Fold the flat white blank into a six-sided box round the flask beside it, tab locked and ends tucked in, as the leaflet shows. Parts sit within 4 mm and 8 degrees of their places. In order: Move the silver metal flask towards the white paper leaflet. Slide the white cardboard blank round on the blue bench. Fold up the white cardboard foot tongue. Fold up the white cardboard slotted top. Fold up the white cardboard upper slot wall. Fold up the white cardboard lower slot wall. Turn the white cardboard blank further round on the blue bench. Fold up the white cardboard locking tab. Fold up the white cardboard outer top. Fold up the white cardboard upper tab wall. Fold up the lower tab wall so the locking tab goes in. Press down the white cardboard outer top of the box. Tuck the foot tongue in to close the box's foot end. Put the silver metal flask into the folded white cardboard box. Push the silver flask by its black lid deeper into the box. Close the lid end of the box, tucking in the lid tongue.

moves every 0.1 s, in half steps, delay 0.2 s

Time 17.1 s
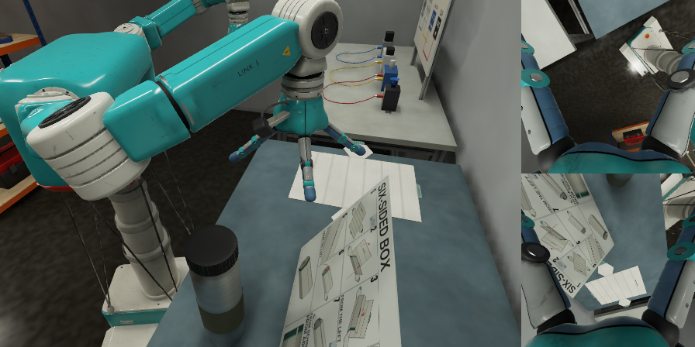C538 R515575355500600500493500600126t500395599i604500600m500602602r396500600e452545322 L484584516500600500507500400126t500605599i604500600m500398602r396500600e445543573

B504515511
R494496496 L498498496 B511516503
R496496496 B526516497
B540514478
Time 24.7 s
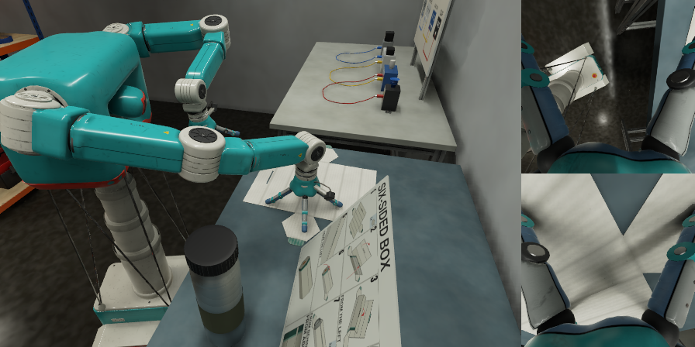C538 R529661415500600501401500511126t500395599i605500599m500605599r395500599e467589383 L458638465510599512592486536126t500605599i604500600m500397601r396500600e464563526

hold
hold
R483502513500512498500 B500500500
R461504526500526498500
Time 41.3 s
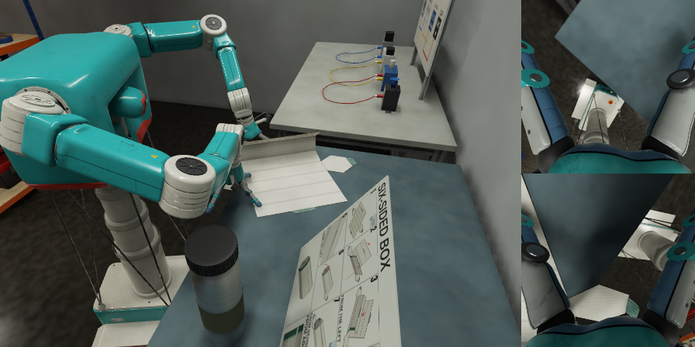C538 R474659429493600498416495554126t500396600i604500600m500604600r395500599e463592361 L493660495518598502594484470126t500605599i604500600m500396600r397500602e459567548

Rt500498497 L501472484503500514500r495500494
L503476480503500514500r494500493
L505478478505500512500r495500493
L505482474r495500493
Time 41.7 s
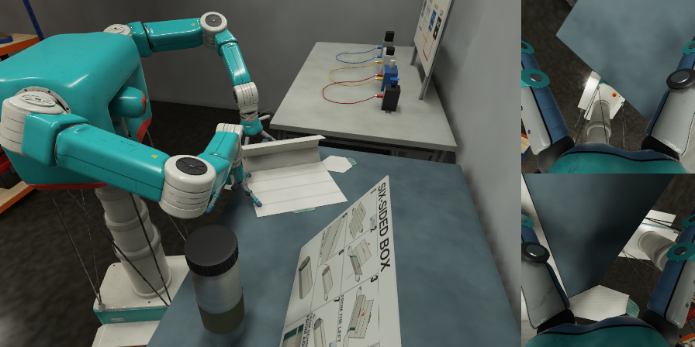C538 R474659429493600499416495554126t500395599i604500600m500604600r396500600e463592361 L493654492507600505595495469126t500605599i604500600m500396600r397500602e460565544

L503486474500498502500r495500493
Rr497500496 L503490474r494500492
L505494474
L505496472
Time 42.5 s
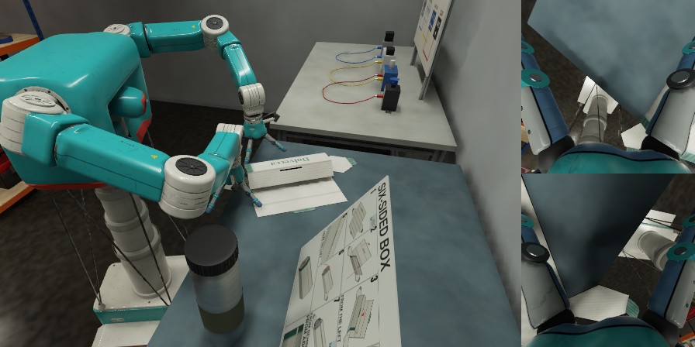C538 R474659429493600499416495554126t500395599i604500600m500604600r395500599e463592361 L495651481503600507595499470126t500605599i604500600m500396600r396500600e463565534

L500498498500500500500r494500491
L495490516
Rr497500495 L492486534
L490490545e492480536
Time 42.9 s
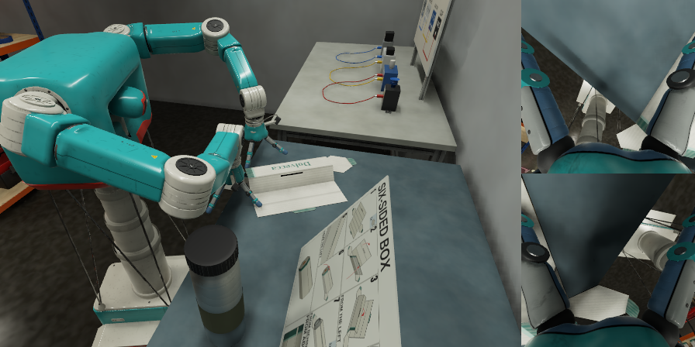C538 R474659429493600499416495554126t500395599i604500600m500604600r395500599e463592361 L496652479503600507595499470126t500605599i604500600m500396600r395500599e463567532

L488498549
L488512549r496500495
L482522545500496500500r499500498
L453514526500482500500r499500499
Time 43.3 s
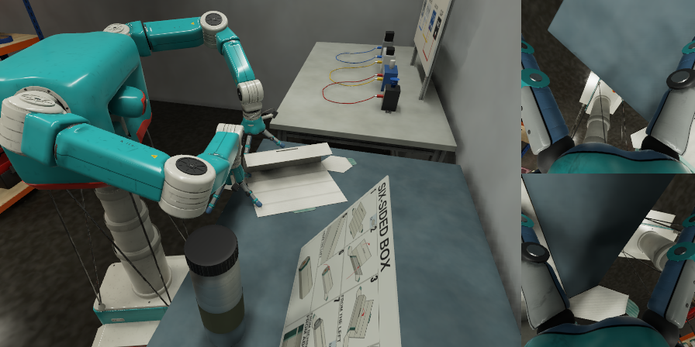C538 R474659429493600498416495554126t500395599i604500600m500604600r395500599e463592361 L494651489503600507595499470126t500605599i604500600m500396600r395500599e462563539

L422500506500468500500
L408492496500462500500
L404492496500460502500
L406492496500460502500
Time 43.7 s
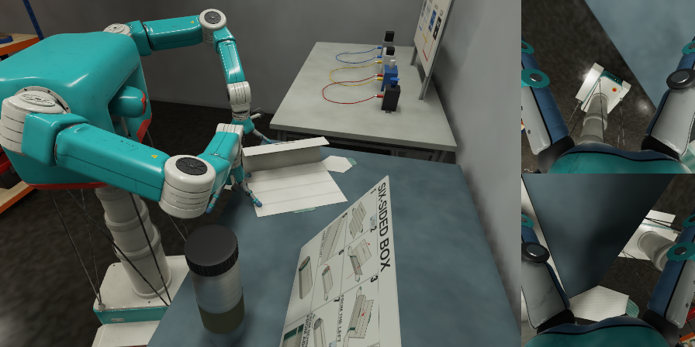C538 R474659429493600498416495554126t500395599i604500600m500604600r395500599e463592361 L482653493502600507599499486126t500605599i604500600m500396600r396500601e459563546

L406492496500458500500
L406494496500458500500e500500504
L412494496500462502500e502500498
L446494497500476502500e502502496
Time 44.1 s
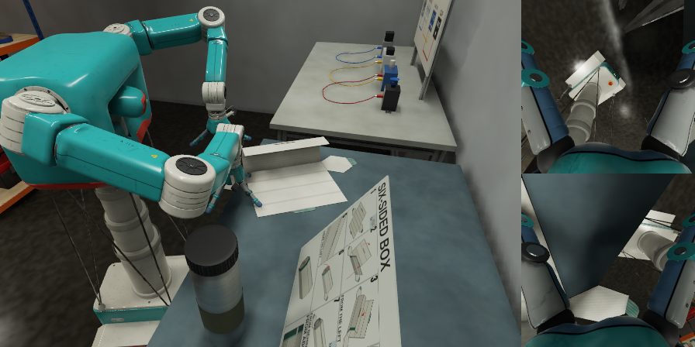C538 R474659429493600498416495554126t500395599i604500600m500604600r395500599e463592361 L461652492500600507599499516126t500605599i604500600m500396600r396500600e458561549

L482496499e500504500
L498498500
hold
hold
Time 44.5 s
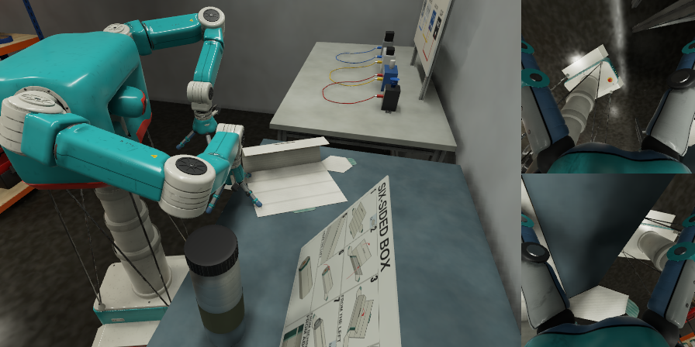C538 R474659429493600498416495554126t500395599i604500600m500604600r395500599e463592361 L451652491499600507595499530126t500605599i604500600m500396600r396500600e458561549

L540488502500518500500
L582480502500536500500
Rt500499499 L596474502500542500500
L594474504502540500500
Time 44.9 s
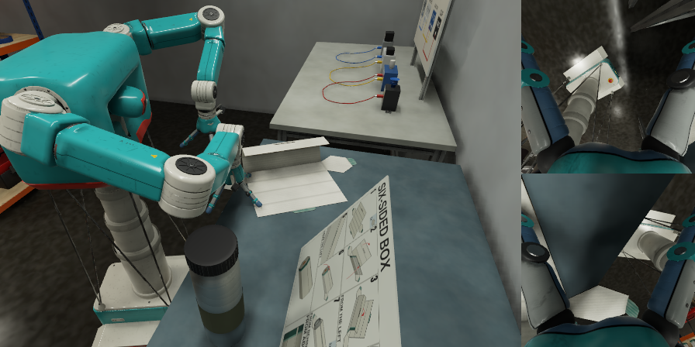C538 R474659429493600498416495554126t500395599i604500600m500604600r395500599e463592361 L458650492499600507598499521126t500605599i604500600m500396600r396500600e458561550

L596474504502542500500
L596474502500542500500e505490484
L594472500500542500500
L586464494500538498500
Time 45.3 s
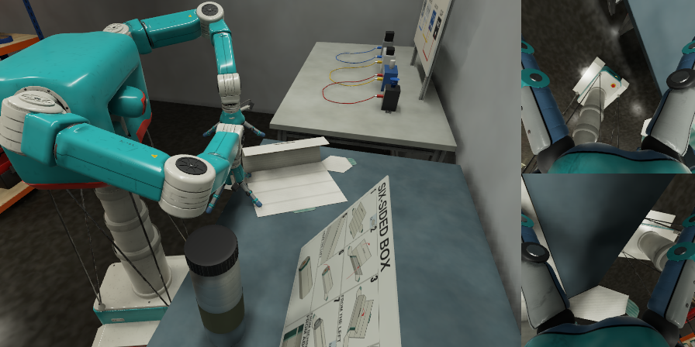C538 R474659429493600498416495554126t500395599i604500600m500604600r395500599e463592361 L479645493501600508600500490126t500605599i604500600m500396600r396500600e458557548

Rt500499498 L557446475500524498500
L528434453
L517450427
L514478417
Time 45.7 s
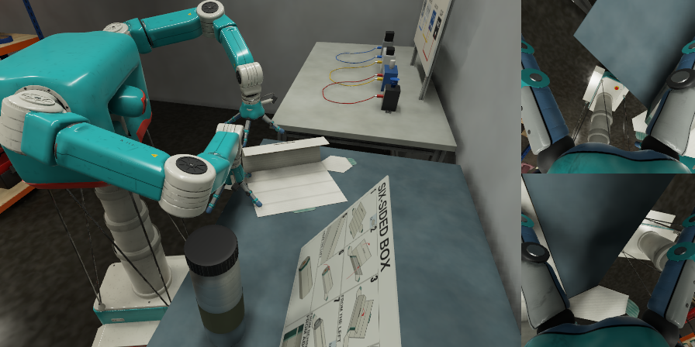C538 R474659429493600498416495554126t500395599i604500600m500604600r395500599e463592361 L494636489503600507595500469126t500605599i604500600m500396600r396500600e460555543

Rt500499498 L509502444
L503514480
R496504500 L502518492
L501516488
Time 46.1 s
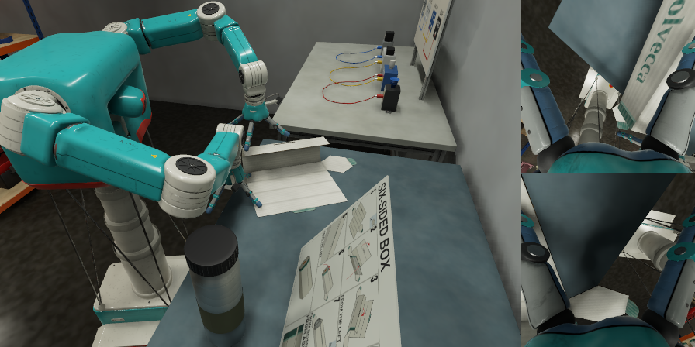C538 R474659429493600498416495554126t500395599i604500600m500604600r395500599e463592361 L497633475503600508595500469126t500605599i604500600m500396600r396500600e462554531

L500508490
L500498498
L500484502
L496474506
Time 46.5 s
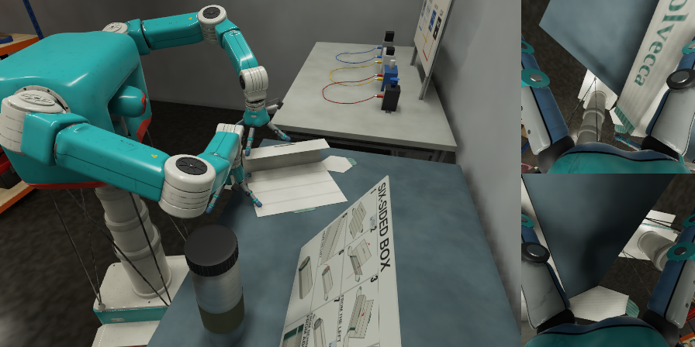C538 R474659429493600498416495554126t500395599i604500600m500604600r395500599e463592361 L497635474503600507595500469126t500605599i604500600m500396600r396500600e463557529

L480476541
L463488576500498500500
L442506581500488500500
L425524562500476500500e477486565
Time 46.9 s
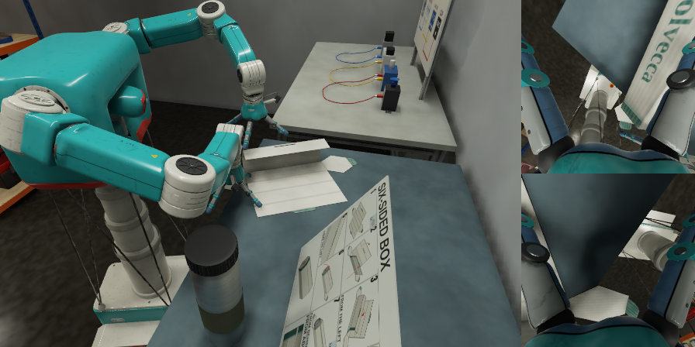C538 R474659429493600498416495554126t500395599i604500600m500604600r395500599e463592361 L495632480503600507595499469126t500605599i604500600m500396600r396500600e462554533

L412534544500466500500
L407538530500460500500
L405542514500458502500
L402542503500456502500
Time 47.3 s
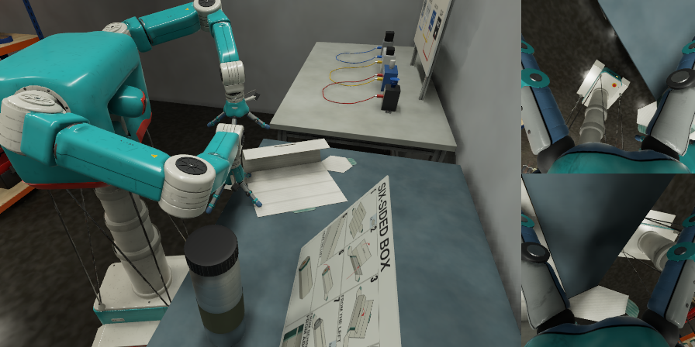C538 R474659429493600498416495554126t500395599i604500600m500604600r395500599e463592361 L478637492502600508599499488126t500605599i604500600m500396600r396500600e457551548

L402540497500454500500
L408538496500456500500
L442522497500474500500e506520494
L480506499e504502492
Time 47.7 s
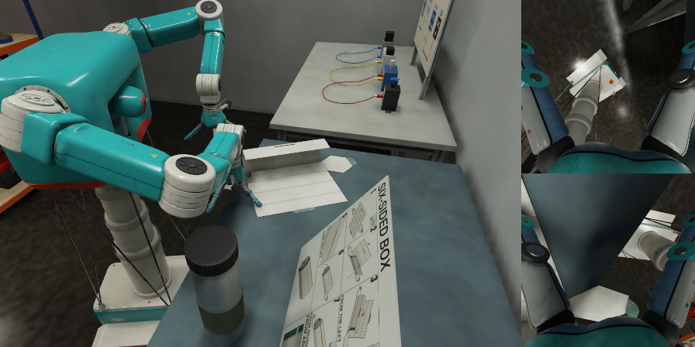C538 R474659429493600498416495554126t500395599i604500600m500604600r395500599e463592361 L457647493500600508598499521126t500605599i604500600m500396600r396500600e457555550

L498498500500498500500e500500500
hold
hold
hold
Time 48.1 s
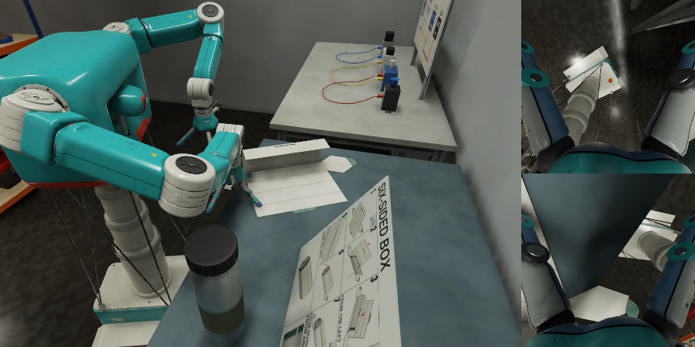C538 R474659429493600498416495554126t500395599i604500600m500604600r395500598e463592361 L452649492499600507596499529126t500605599i604500600m500396600r396500600e458558549

Rr498500497
L500498500
R496498498 L502500500
R496472498 L504508496502500492500
R504446498 L506518492505500484500
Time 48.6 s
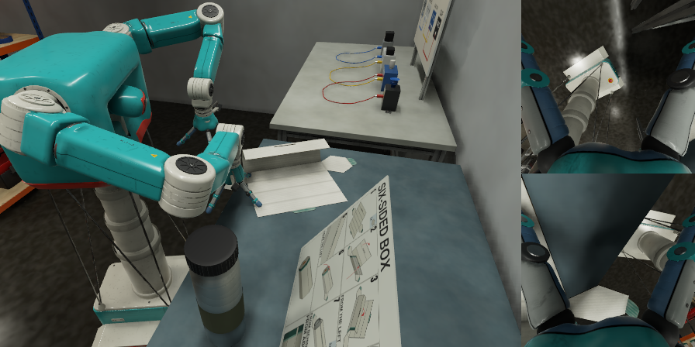C538 R474659429493600498416495554126t500395599i604500600m500604600r395500599e463592361 L452649492499600507596499529126t500605599i604500600m500396600r396500600e458558550

R538452490500498498500t500498498r498500498 L506522490507500480500
R571476481502496492500t500498498r499500499 L508522490505500480500
R590490488504494490500t500499499 L506524492503500484500
R594494504503494488500 L504524492504500490500e509520474
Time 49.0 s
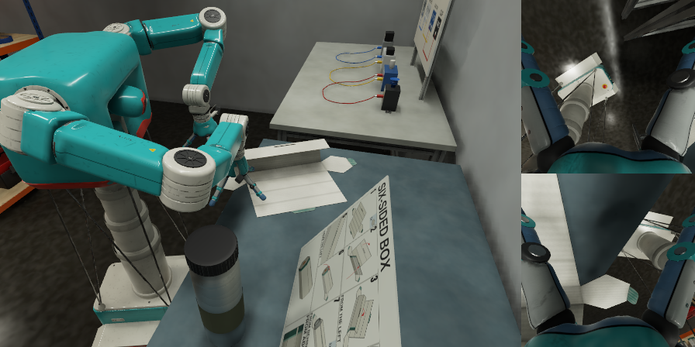C538 R480651427493600498415495553126t500395600i604500600m500604600r396500601e464587360 L454653491511599511595487528126t500605599i604500600m500396600r396500600e460561545

R593496514503494488500 L504524492502500494500e507520476
R591496516501494488500 L504524492502500494500e505522484
R591496518501494488500 L502524492e503524488
R585500518503496488500 L502524492e504520490
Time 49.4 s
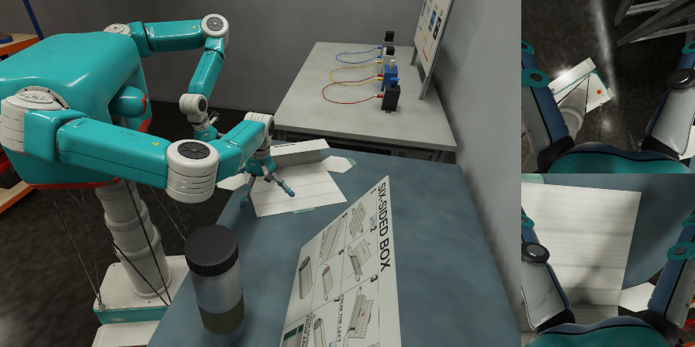C538 R500651428501600500413501549126t500396601i604500600m500604600r396500601e466586364 L456659489517598513594479528126t500605599i604500600m500396600r396500600e461566540

R551522512502498492500 L502524490
R516544503 L503522486
R500542500 L510512465
R498528498 L514500447
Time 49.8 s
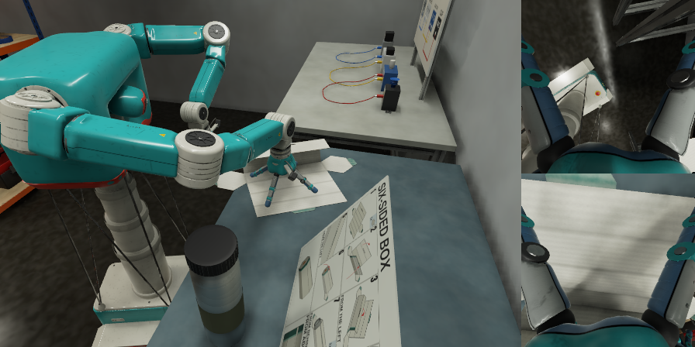C538 R515654431507600501412505547126t500396601i604500600m500604600r396500601e467586375 L456665487518597513594478528126t500605599i604500600m500396600r396500600e462571537

R498514498 L508486462
R496506500500500498500 L503476488498500502500
L504462500496500508500e501466512
L506450502497500514500
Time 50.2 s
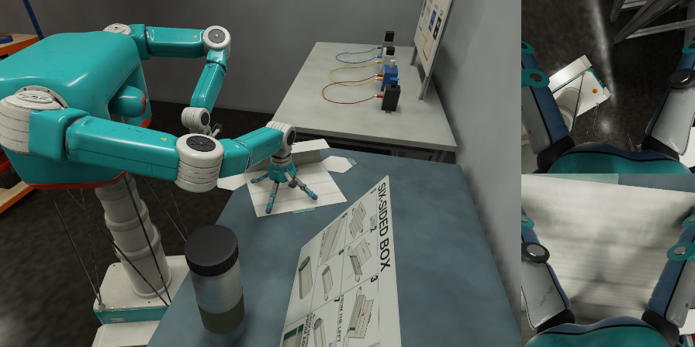C538 R515659431506600502412505547126t500396601i604500600m500605600r396500601e466590377 L459664479518597513594479528126t500605599i604500600m500396600r396500600e463573530

Ri502500498 L510448502495500516500
L516452503495500516500
Ri502500497m500501498 L524456505495498518500r498500498
L530460507495498518500r498500497
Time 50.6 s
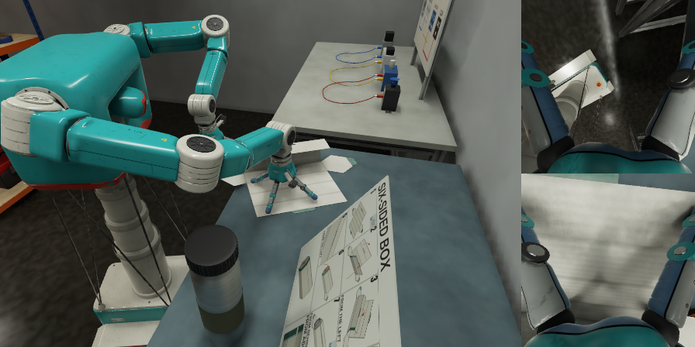C538 R515659431506600502412505547126t500396600i604500600m500605600r396500600e466590377 L460655480508599510595489528126t500605599i604500600m500396600r396500600e463565535

Ri502500497 L536466506496500510500
Ri502500497m500501498 L536472506r497500496
L520484505
L502494502r496500495
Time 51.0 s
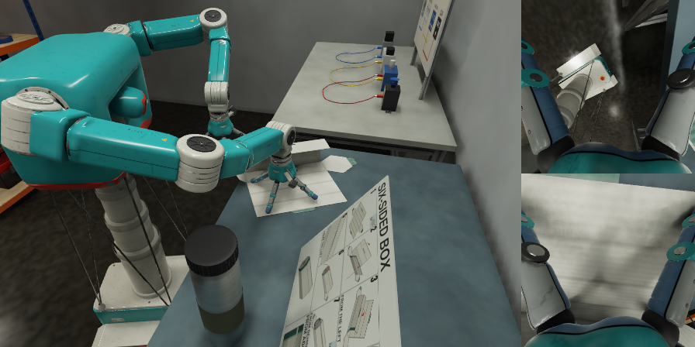C538 R515659431506600502412505547126t500396600i605500599m500605599r396500600e466590377 L467647481498600507596500529126t500605599i604500600m500396600r397500601e461561540

L482506497r498500498
L466518492
L462526492r498500498
L464532494
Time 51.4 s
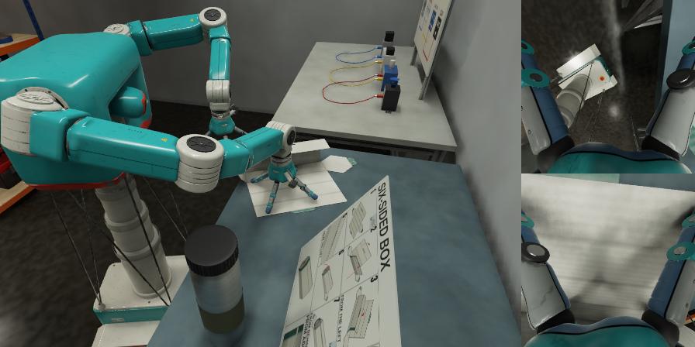C538 R515659431506600502412505547126t500396600i605500599m500605599r396500600e466590377 L467647481498600507596499529126t500605599i604500600m500396600r397500601e461560541

L468538496e505520482
Ri503500496 L470534503e502522494
L456500540e490498537
L444468577e477468573
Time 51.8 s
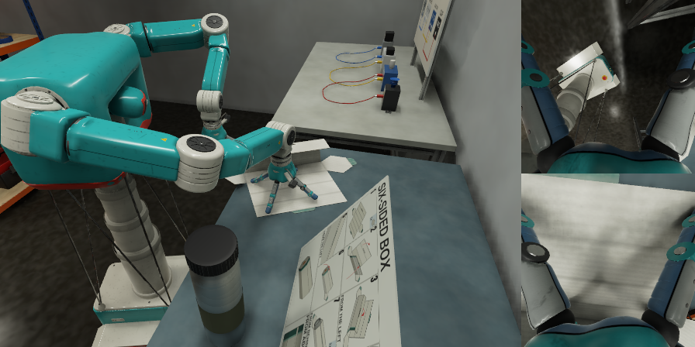C538 R515659431506600502412505547126t500396600i605500599m500605599r396500600e466590377 L459655480498600507596499529126t500605599i604500600m500396600r396500600e462565538

L459468560
hold
hold
hold
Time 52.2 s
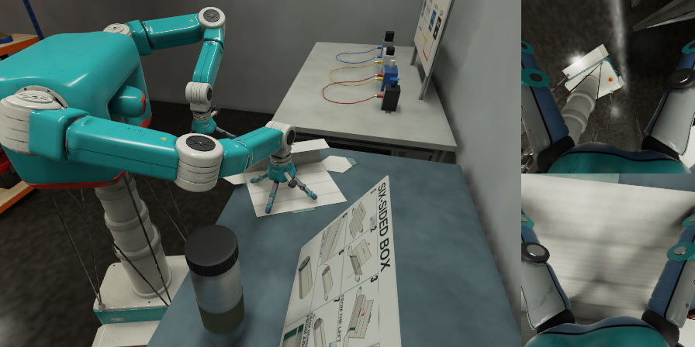C538 R515659431506600502412505547126t500396600i605500599m500605599r396500600e466590377 L450651491499600507596499529126t500605599i604500600m500396600r396500600e459561548

hold
Ri503500495
R496504498500502498500 L498496500
R484504503500514498500 L498486506
R472504505502528498500 L498476510
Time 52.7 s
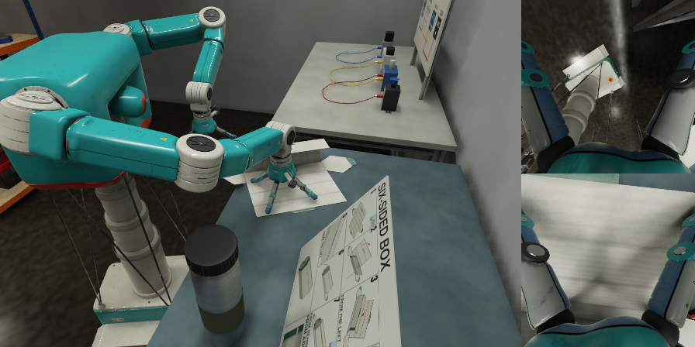C538 R515659431506600502412505547126t500396600i605500599m500605599r396500600e466590377 L451651490499600507596499529126t500605599i604500600m500396600r396500600e459561548

R468504509502546496500m500501499e500502490 L499472512
R472504511500562496500 L499472512
R481504517500568498500 L501470512
R487504519500568498500 L501472512
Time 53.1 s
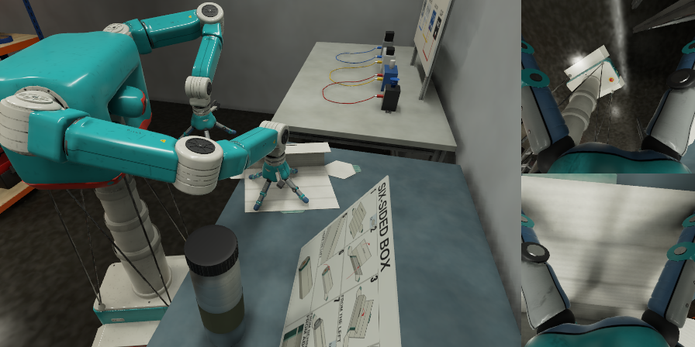C538 R510659432506600501426504568126t500396600i605500599m500605599r396500600e466590375 L451647493499600507596499529126t500605599i604500600m500396600r396500600e457558550

R493504520498570496500 L503474514
R497504524498570496500m500502497 L505474514
R501504528498570496500 L509474514500502500500
R503504530496570496500m500502497 L509476514
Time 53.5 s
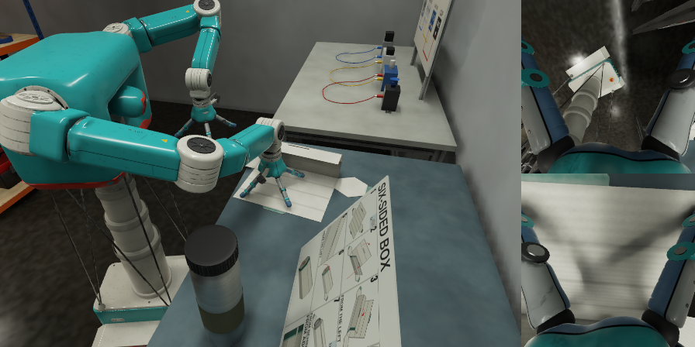C538 R508659436506600498467504594126t500396600i605500599m500604600r396500600e466592378 L451641495499600507596499529126t500605599i604500600m500396600r396500600e455554554

R506502534496570498500 L509476514
R508502536498570496500 L511476514500502500500
R508502536498570496500 L517482513
R506502536498568498500 L523490513500502500500
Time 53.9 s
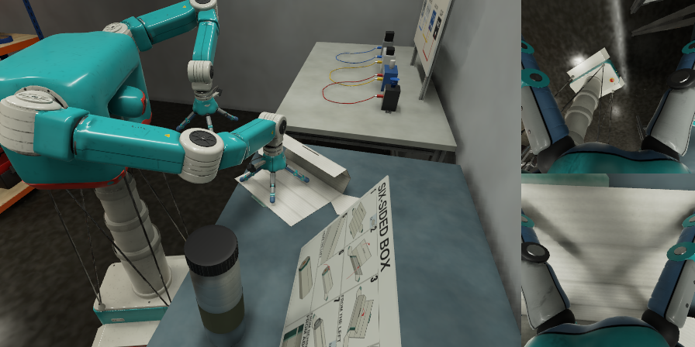C538 R510660443503600495517504599126t500396600i605500599m500605599r396500600e465593388 L453636498499600507596499528126t500605599i604500600m500396600r396500600e452550558

R504502536496568498500 L525494513500504500500e494494504
R500502536496570498500 L525494511500504500500e494490506
R494502534496568498500 L525494511500504500500
R488502533498568498500 L527494511
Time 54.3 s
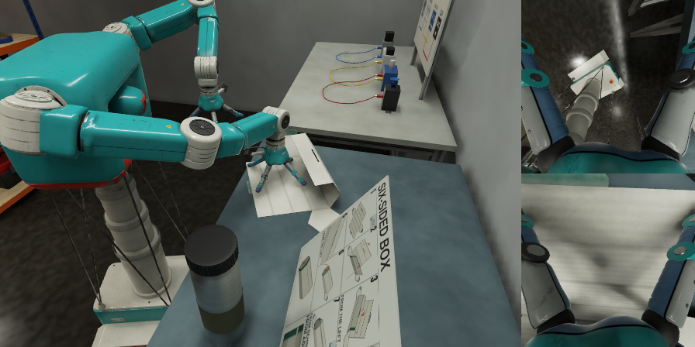C538 R511660451500600494562505578126t500396600i605500599m500605599r396500600e463593401 L458634501499600507597499525126t500605599i604500600m500396600r396500600e450548560

R483502529498570498500 L522502509500502500500
R477502527496570500500 L518508507
R473502521496568500500e493498514 L516512507500504498500
R469502515496566500500 L516512507
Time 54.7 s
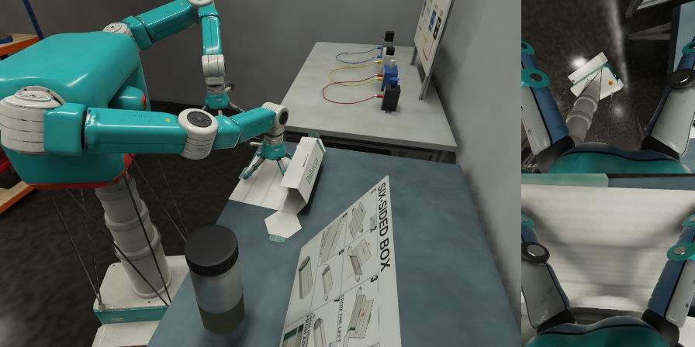C538 R508660458497600495592504539126t500396600i605500599m500605599r396500600e460592410 L463635503499600507597500524126t500605599i604500600m500396600r396500600e449548561

R472502507498556500500 L516512505500502500500
R478502503498540502500 L516512505500502500500
R486502501496522502500 L510506504
R492502498496510502500
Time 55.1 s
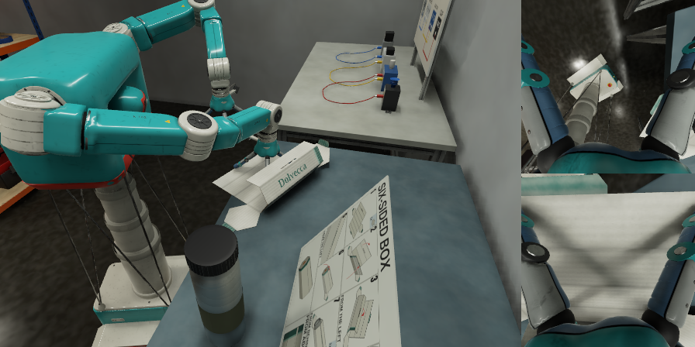C538 R503660462496600497600504498126t500396600i605500599m500605599r396500600e460593410 L467638505499600507598499522126t500605599i604500600m500396600r396500600e450550562

R496502496
hold
hold
R498498496492502506500 L512530503504500490500
R498494496488502511500 L524564507507500482500
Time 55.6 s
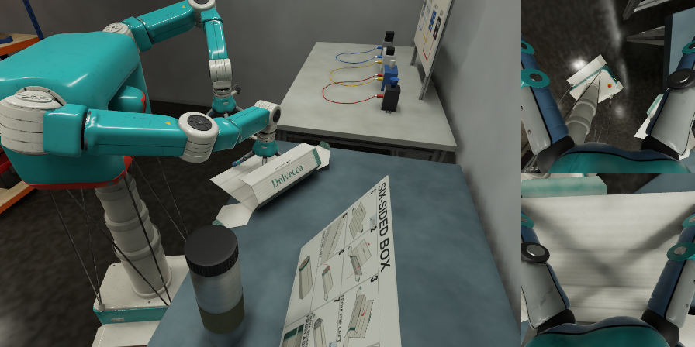C538 R502660462495600496600505492126t500396600i605500599m500605599r396500600e460594409 L468638505500600507598499521126t500605599i604500600m500396600r396500600e450551562

R498494496 L527576511507500480500
R496498496m500501498 L526574509507500478500
Ri502500497 L520576501503500484500e517552477
L514574495502500492500e517552473
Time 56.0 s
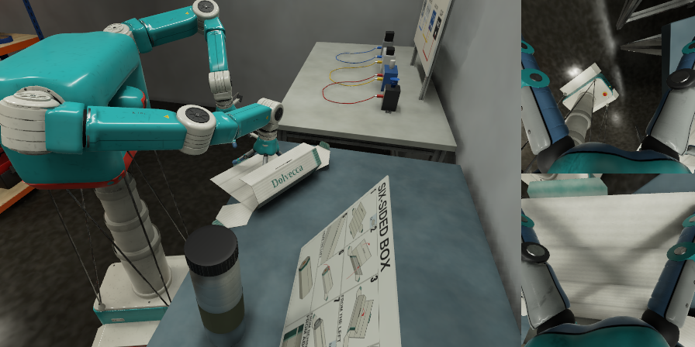C538 R502659462491599493599508492126t500396600i605500599m500605599r396500600e458592414 L473650507510599511597488521126t500605599i604500600m500396600r396500600e453557559

R498500496496502502500 L515544485
L519512477
L513488483
R496502496 L502482496
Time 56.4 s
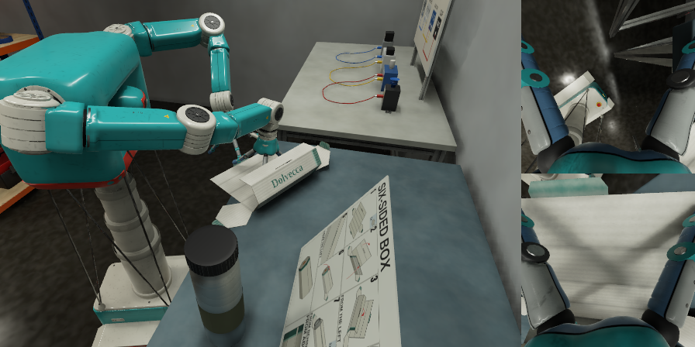C538 R502659462491599492599509492126t500395600i605500599m500605599r396500600e458592415 L477664506517598513596480521126t500605599i604500600m500396600r396500600e456568554

L498482504
L496484504
L496484502
L498484500r498500497
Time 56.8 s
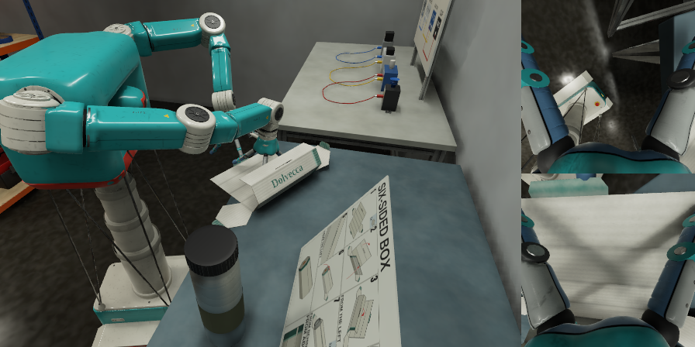C538 R502659462491599492599509492126t500395600i605500599m500605599r396500600e458591415 L478662504517598513596480520126t500605599i604500600m500396600r396500601e457566553

L500484498r497500496
L502484496r496500495
L504484496r495500494
L506486494r494500492
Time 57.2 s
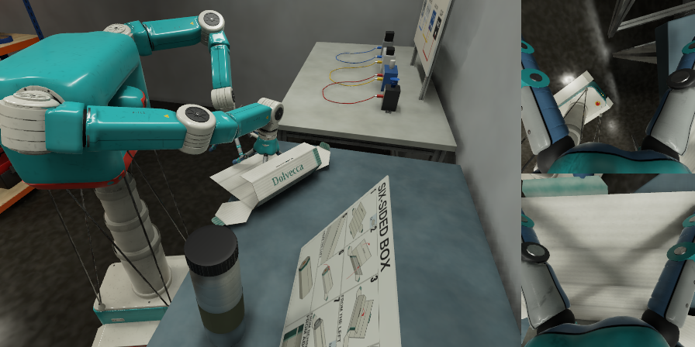C538 R502659462491599493599508492126t500395600i605500599m500605599r396500600e458591415 L478659504517598514596480520126t500605599i604500600m500396600r398500603e456565554

L508488490r493500491
L509492488r493500491
L509494488r493500490
Ri502500497 L511496487r492500490
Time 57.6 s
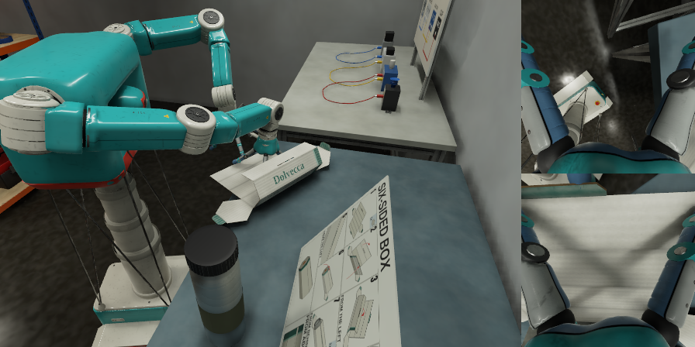C538 R502658462491599493599508492126t500395600i605500599m500605599r396500600e458591414 L479657503517598514596480520126t500605599i604500600m500396600r398500602e457563553

Ri502500497 L512500489r492500489
Ri502500497 L510502490r492500488
Ri502500498 L506504494r492500488
L504506496r492500488
